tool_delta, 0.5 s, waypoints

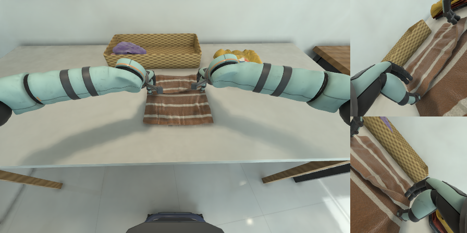R 109 365 427, -2 98 19, -10 -19 98, 33, tips 12 17 104, 18 62 105, 3 62 105. L -97 364 411, 2 98 20, -9 20 -97, 33, tips 12 -16 105, 18 -62 105, 3 -62 106. Base. Head 0 34. Camera 399, 0 81 58, 100 0 0

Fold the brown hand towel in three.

R500509501516499500501t500501500i500500500m500499500 L501505495497499500499t500500500i500500500m500500500 B500500500 E500500
